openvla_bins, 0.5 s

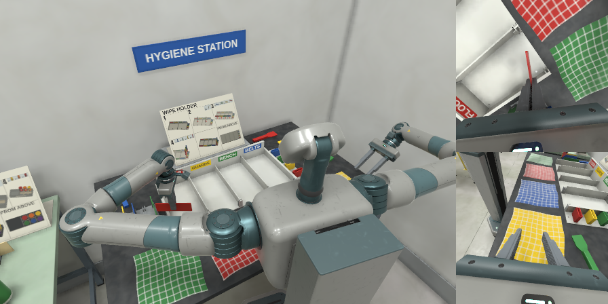R 654 92 1273, -67 73 13, -44 -53 73, 54. L -239 239 1151, 4 80 60, -2 60 -80, 3. Base. Camera 982, -4 -80 -60

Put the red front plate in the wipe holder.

128 128 128 128 128 128 108 162 133 122 126 73 87 0 128 128 128
